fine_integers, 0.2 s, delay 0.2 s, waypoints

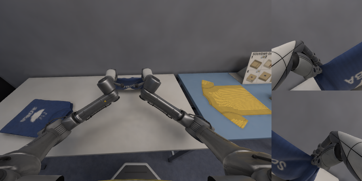R 723 -61 178, 53 4 -85, 84 6 53, 0, tips 17 41 135, 26 55 136, 6 59 137, -11 52 132. L 715 162 177, 53 4 -85, -84 -6 -53, 0, tips 17 -43 134, 26 -58 136, 8 -60 136, -12 -52 132. Base. Head 0 46. Camera 137 1 646, 69 0 -72, 0 -100 0
72319,-6055,17764,18437,19797,5764,0,1686,4080,13496,2567,5512,13605,572,5887,13659,-1110,5152,13176,71501,16174,17707,-19626,18275,-5307,0,1731,-4321,13432,2567,-5752,13625,803,-5953,13566,-1152,-5162,13156,0,0,0,15,8041

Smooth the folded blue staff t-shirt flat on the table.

72057,-6084,17612,18344,19730,5804,0,2274,8215,11407,1870,3051,12382,543,4442,12900,-1111,5222,13165,71245,16154,17555,-19558,18220,-5388,0,2211,-8104,11347,2023,-3443,12496,522,-4724,12870,-1152,-5151,13153,25,2,-1,144,8055
